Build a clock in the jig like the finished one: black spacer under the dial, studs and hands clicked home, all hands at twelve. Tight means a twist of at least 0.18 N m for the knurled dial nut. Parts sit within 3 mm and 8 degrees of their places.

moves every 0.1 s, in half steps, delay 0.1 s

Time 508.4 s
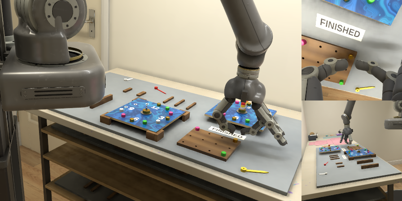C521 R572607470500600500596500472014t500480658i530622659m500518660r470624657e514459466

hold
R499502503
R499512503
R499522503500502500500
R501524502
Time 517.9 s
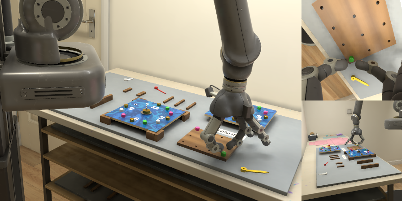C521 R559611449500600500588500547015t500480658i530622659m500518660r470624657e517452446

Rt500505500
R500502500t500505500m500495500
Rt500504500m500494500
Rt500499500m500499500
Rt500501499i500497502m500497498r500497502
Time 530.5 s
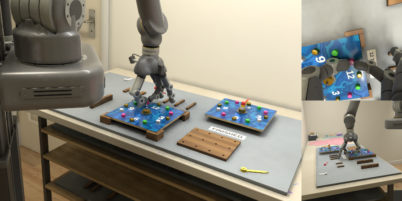C521 R504609526499600500573500568007t500484657i530597675m500514659r470598675e479453488

R499502498t500499500i500503498m500500501
R499494498t500498500m500502500
R499484498t500496500m500504500
R500470500t500496500
R497468505500498500500i500510495m500503500r500511494e479480488
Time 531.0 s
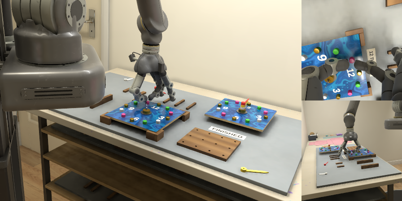C521 R504607526499600500573501568011t500482657i530600673m500516659r470600674e478451487

R493482530500490500500t500498500i500514492r500516490
R484498557500480500500i500516490m500502501r500518487
R476506583500468500500t500499501i500515489r500512491
R470508599500454500500i500512491r500510492
R468508606502444499500
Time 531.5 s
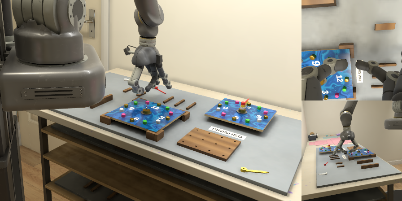C521 R498604544499600499553501585017t500479658i530621660m500519660r470618663e474455492

R470510606502440499500i500504497r500505496
R468508604502436499500r500504497
R468508606502432499500
R468508606502430499500i500501499
R468508606502432499500
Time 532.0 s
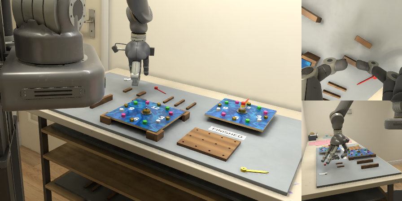C521 R489606574500600499492501600017t500479658i530623658m500519660r470624658e474470503

R468508606502434499500
R470508604503438501500
R473508594503450501500
R477506587502460499500
R478504576504466499500
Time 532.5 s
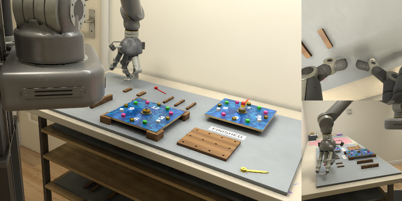C521 R481609601499600499442501582017t500479658i530623658m500519660r470623658e472494514

R482504564504476499500
R488504550502484499500
R493502525
hold
hold
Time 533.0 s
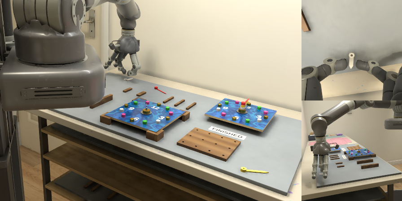C521 R478610611500600499432500573017t500479658i530623658m500519660r470623658e468510518

R502498499503500501500
hold
R500500500
R497502499
R492508494
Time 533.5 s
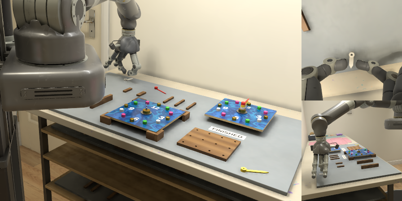C521 R478609611499600500432499573017t500479658i530623658m500519660r470623658e469509518

R491516490
R494522494
R499524498
R500520500
R500512500t500505500m500495500
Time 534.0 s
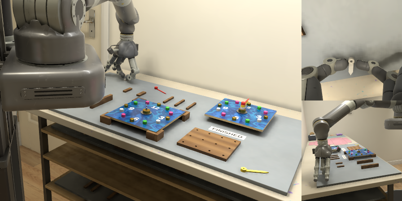C521 R477615610499600500432499573017t500479658i530623658m500519660r470623658e468509518

hold
Rt500505500m500495500
Rt500504500m500495500
Rt500499500m500499500
Rt500500499i500499500m500497498r500499500
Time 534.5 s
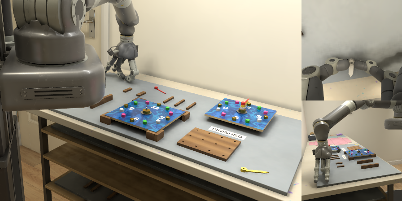C521 R477616610499600500432499573008t500483659i530623658m500514661r470623658e468510518

R500498500i500497502r500497503
R500492500t500502498i500496503m500496498r500496503
R500484500i500499501m500497499r500498502
R499476498i500501499r500498502
R503474489t500502499r500496503
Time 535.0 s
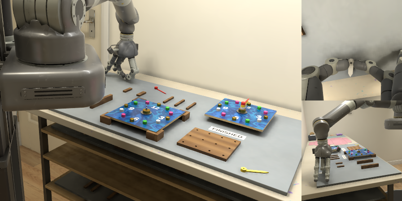C521 R477613610499600500432499573008t500483658i530615665m500514660r470619662e468509518

R510482465500498500500i500501499r500498502
R516488443i500498501
R518490425500496500500i500496503
R518488417498494501500
R520488410498494501500i500496503
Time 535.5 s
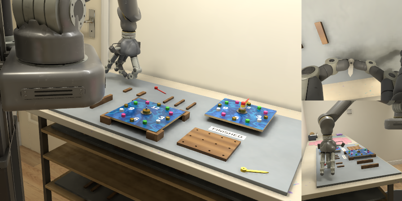C521 R480609596500600501430499571008t500483658i530614665m500514660r470615666e473490513

R525488398498494501500e520416456
R525486387498492501500
R527486385498490501500
R529486384498490501500
R529486384498490501500
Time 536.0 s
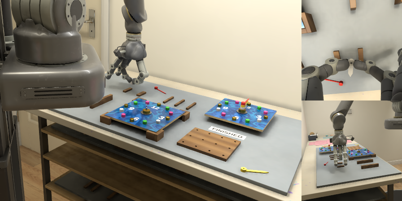C521 R487606567500600501424499565008t500483658i530611668m500514660r470615665e480467500

R527486385497490499500
R527488385497490499500
R527488385498492501500
R529486384498492501500
R527486387498492501500
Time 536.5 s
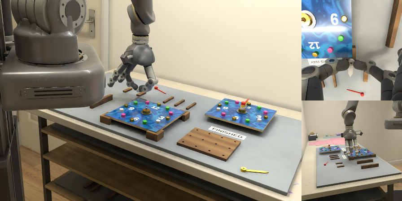C521 R495602535500600501419499558008t500483658i530611668m500514660r470615665e486451483

R525486387498492501500
R526488395498494501500
R522490416498496501500
R514496443
R504504474
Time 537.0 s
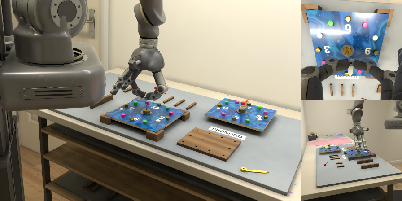C521 R502598507500600501415499553008t500483658i530611668m500514660r470615665e490441466

R502508493
R501504502497500499500
R501500502
hold
hold
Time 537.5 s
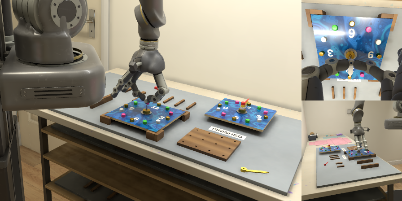C521 R502599506500600500415500553008t500483658i530611668m500514660r470615665e490441465

R503508497500498500500
R503516497
R503520497500498500500
R501520497
R500518500
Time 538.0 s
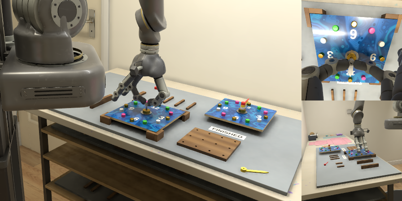C521 R503603505500600500414500552008t500483658i530611668m500514660r470615665e491443467

R500514500
R500510500
R500504500
hold
hold
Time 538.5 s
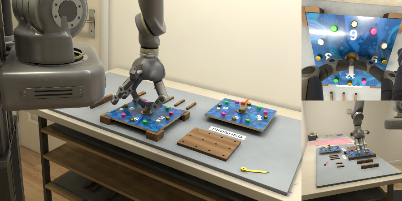C521 R503605505500600500414500552008t500483658i530611668m500514660r470615665e492445470

R500502500500506500500t500504499i500501499m500494497r500502498
R500504500500510500500t500510495m500484491
R500510500500508500500t500517490i500498501m500473482r500500499
R500518500t500521486i500494504m500468476r500499501
Ri500492505r500498501
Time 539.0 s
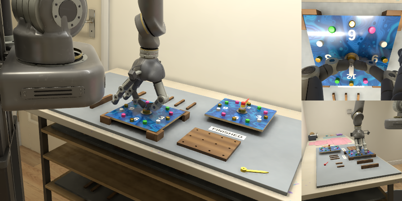C521 R503606505500600500417500556008t500483657i530611668m500514659r470611668e492445471

Ri500492505r500499501
Ri500493504r500498501
Ri500494503r500496503
Rt500516490i500497501m500474483r500497502
R500508500t500506497i500501499m500490495r500501500
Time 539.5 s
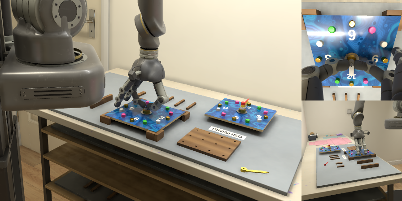C521 R503606505500600500417500556008t500483657i530600674m500514659r470608670e492445471

R500502500t500499500i500504498m500500501r500502498
R500496500t500498500m500502500r500503498
R500488500t500496500m500504500
R500474500i500503498m500505500r500503498
R503464495i500512493r500508494
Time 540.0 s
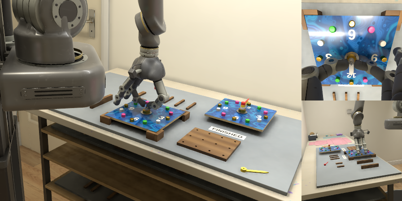C521 R503604505500600500417500556012t500481658i530603672m500516660r470611669e491444470

R517466480501506502500i500516489r500506495
R534472462501514502500i500515489e502480460
R559482440500528500500i500509492r500506495e508484458
R574494422500542500500i500509492r500509493
R580500414500550500500i500507494
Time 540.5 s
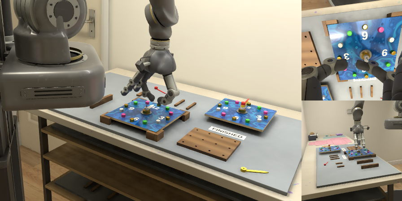C521 R512597495500600501427500569017t500479657i530618663m500519660r470618662e491438459

R582500414498556501500i500506494
R580500414498562501500r500502498
R580500414500564500500i500505496
R579500412500566500500
R580500414497566499500i500505496
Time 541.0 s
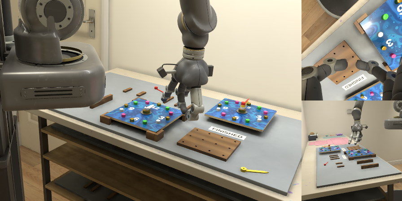C521 R535597471499600501477499597017t500479657i530621661m500519660r470623659e500438446

R580500414497564499500i500504496
R580500414499562498500i500502498
R582500414500558500500
R581504416500554500500
R574522422499546498500r500503497
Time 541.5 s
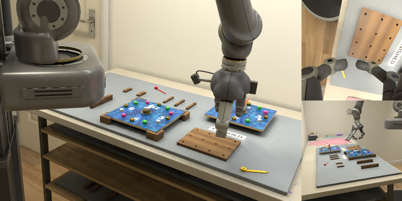C521 R558597447499600501537499593017t500479657i530625657m500519660r470623659e508442437

R564540430499536498500e551542488
R539554458499520498500e549544497
R514556485e540540500
R501536497e521524502
Re507508502
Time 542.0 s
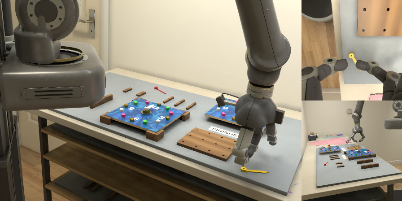C521 R569609434500600501557500582017t500479657i530625657m500519660r470622659e521453433

hold
hold
R497508503
R497518505498498501500
R499524504
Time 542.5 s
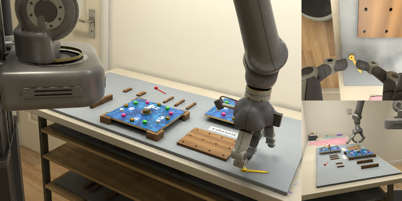C521 R569611435500600500557499582017t500479657i530625657m500519660r470622659e522454433

R501524502500500500500
R499518498
R499512498t500504500m500496500r500502498
R500506500t500505500m500495500
hold
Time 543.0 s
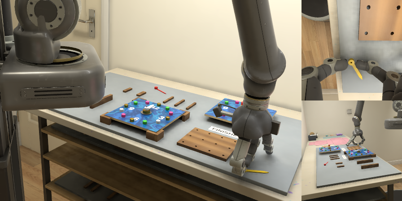C521 R569616435500600500556500583014t500480657i530625657m500517660r470622659e526458434

Rt500504500m500495500
Rt500503500m500495500
Rt500499500m500499500
Rt500500499i500496503m500497498r500501499
Ri500493506r500499501
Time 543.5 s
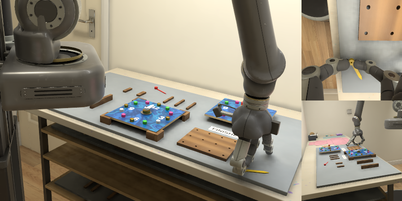C521 R569616435500600500556500583007t500483658i530625657m500514661r470621660e526458434

Rt500502499i500493506m500497498r500498502
R500494500i500493506m500497499r500498502
R500488500i500493505r500498502
R500478500
R497470503r500498501
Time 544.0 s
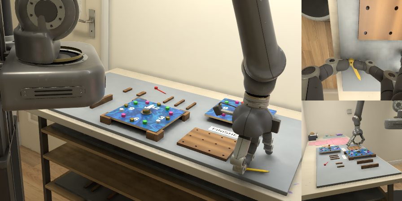C521 R569613435500600500556500583007t500483658i530613666m500513660r470617663e524456434

R485462517500496500500i500498502
R467458535500490500500i500498501r500498501
R444468562500480500500r500496503
R425482582501470502500r500495504
R417490591499462503500
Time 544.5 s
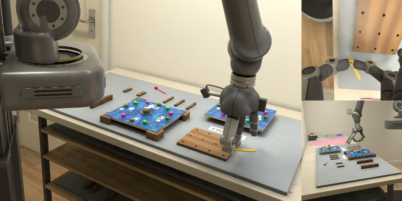C521 R557604448500600501543499590007t500483658i530610668m500513660r470613666e514447439

R416492591498458501500
R415492590500454500500r500500499
R415490590500452500500
R417490589501452502500r500500499
R417490591501452502500
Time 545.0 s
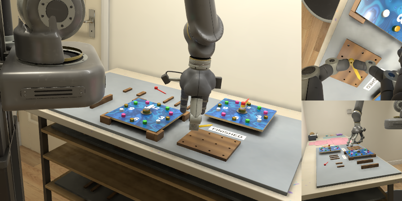C521 R536602470500600500505500600007t500483658i530610667m500513660r470611667e504442450

R415490590501452502500
R416490591501456502500
R417490591500460500500
R421492588502464499500
R432492572501474502500
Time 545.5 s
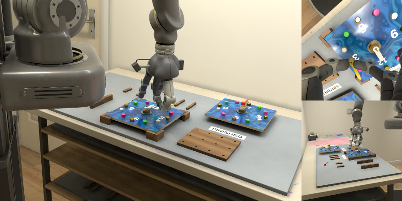C521 R512599496500600499462501593007t500483658i530610667m500513660r470611667e491440462

R450494554501484502500
R474502529
R492508509
R500506500
hold
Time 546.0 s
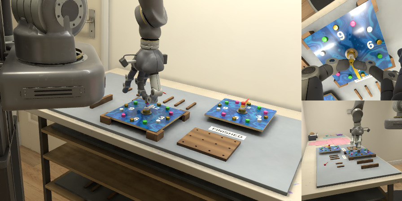C521 R503599506500600500453500588007t500483658i530610667m500513660r470611667e486440468

hold
R500508500500490500500
R501516497500484500500
R501518497500488500500
R500516500
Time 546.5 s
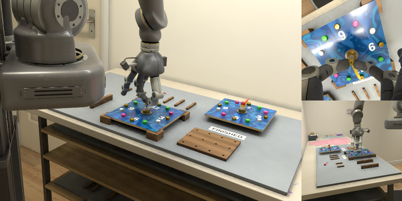C521 R503602505500600500447500585007t500483658i530610667m500513660r470611667e487442469

R500510500
hold
hold
R500500500500496500500t500504498i500501500m500494498
R500504500500490500500t500511494m500484491
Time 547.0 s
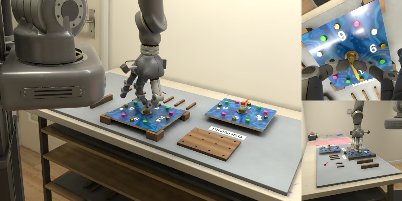C521 R503603505500600500445500584007t500483658i530610667m500513660r470611667e488443471

R500512500t500518489i500497502m500474482r500497502
R499518498t500522485i500493504m500468476r500495504
Rt500521486i500492505m500468476r500493504
R500516500i500492505r500492505
Ri500492505r500492505
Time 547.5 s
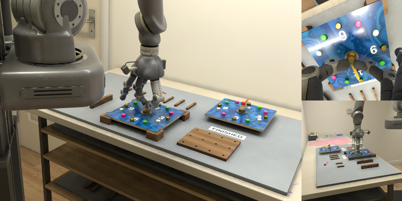C521 R503604505500600500442500582007t500483657i530604672m500513660r470604671e488443471

Rr500492504
R500514500t500516490i500497501m500474483r500495502
R500508500t500506497i500502499m500490495r500501499
R500502500t500499500i500504498m500500501r500506497
R500496500t500498500m500502500
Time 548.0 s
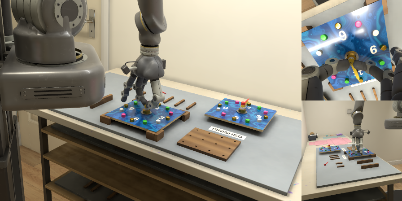C521 R503604505500600500442500582007t500483658i530601674m500513660r470600674e488443471

R500488500t500496500m500504500
R499474498t500496500i500503498m500506500r500504498
R501468504i500513492r500512492e481480481
R504482532500510500500i500515490r500515490
R508500567500524500500i500514490r500515490
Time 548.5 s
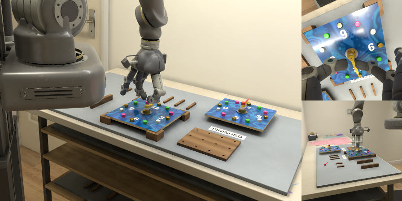C521 R503598508500600500445500583016t500479657i530612667m500518660r470612667e485441469

R513512594500542500500i500509493r500510492
R516516610500556500500i500508493r500507494
R514516617500566500500i500506495r500503497
R514514619502574499500r500505496
R516514619502578499500i500504496
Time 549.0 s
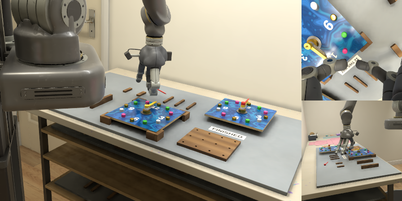C521 R507602538500600500498500600017t500479657i530623659m500519660r470620661e482453487

R516514619502578499500i500502498
R517514620502578499500r500502498
R516514619501574497500i500503497
R517514614501566497500
R516514610502558499500
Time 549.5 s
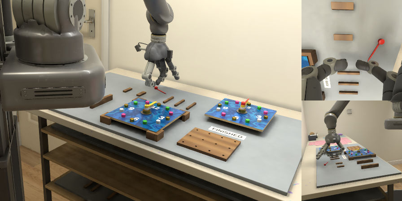C521 R511606568500600499560501580017t500479657i530622659m500519660r470624657e476469502

R513512594504544499500
R510510572504528499500
R508504539502514499500
hold
hold
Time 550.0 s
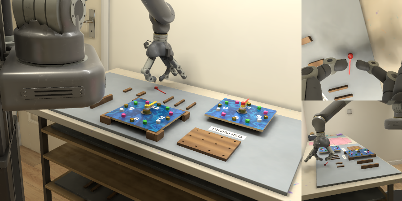C521 R513608588500600499581501558017t500479657i530622659m500519660r470625657e475489512

hold
hold
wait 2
R502500499
hold
hold
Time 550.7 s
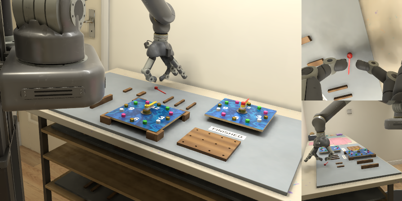C521 R514608588500600500581500558017t500479657i530622659m500519660r470625657e475489512

hold
R496508499500502500500
R491518499
R494524500500502500500
R498524501
R500522500
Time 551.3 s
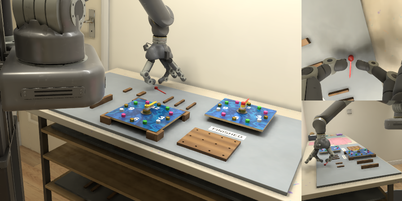C521 R513612588500600500582500557017t500479657i530622659m500519660r470625657e475491513

R499516498t500504500i500502498m500496500
R500506500502500499500t500505500m500495500
Rm500495500
Rt500504500m500495500
Rt500503500m500495500
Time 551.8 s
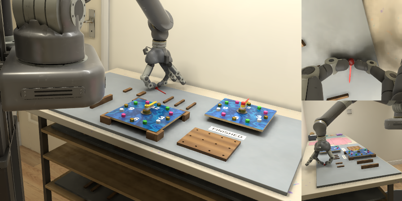C521 R513615588500600500582500557009t500482657i530622660m500515660r470625657e475493513

Rt500499500m500499499
Rt500500499i500501499m500497498r500496504
R499494498i500498501r500493506
R500486500t500502499i500497502m500496499r500493506
R500478500i500498501
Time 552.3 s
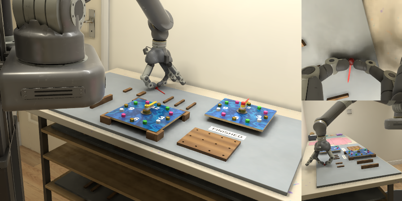C521 R513615588500600500582500557008t500482658i530620662m500513660r470622660e475492513

R500472494500498500500i500501499r500496503
R497466470500486500500t500503499r500496503
R492462440500468500500i500504497m500497498e494424473
R491454411498446501500r500497502
R487450393498428501500
